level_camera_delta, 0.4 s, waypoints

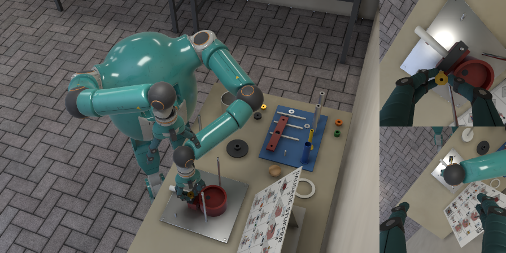R -146 1012 747, 0 100 0, 92 0 39, 126, tips 0 -75 146, 12 74 147, -12 74 147. L -126 1363 806, 1 100 0, 96 -1 26, 15, tips 0 16 145, 12 -16 146, -12 -16 146. Base. Camera 1463, -7 77 63, 100 10 0

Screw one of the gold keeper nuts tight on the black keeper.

R500500500500500500500 L498501500500500500485t500487495i500511496m500511496 B499500500
